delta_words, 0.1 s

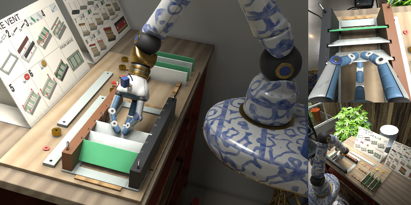R -26 641 922, -20 78 -59, -68 33 66, 6, tips 0 -12 146, 11 5 147, -7 5 146. Camera 707, 5 51 86, 100 -9 0

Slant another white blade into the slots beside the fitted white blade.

R right 0 open 3t500491500i506503500m494504500
